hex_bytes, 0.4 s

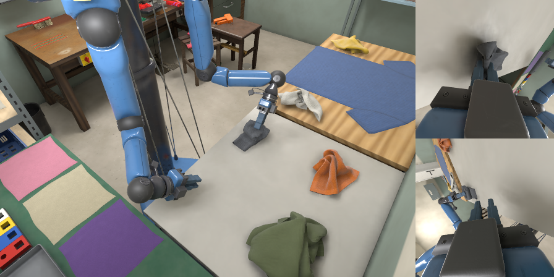R -69 786 547, 66 56 50, -44 83 -34, 17. L 203 856 892, -36 77 -53, -43 -64 -64, 12. Base. Camera 1047, -2 72 69, 100 3 0

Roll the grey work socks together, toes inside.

800800800800800800D247FD7D281D800800800F06800800800
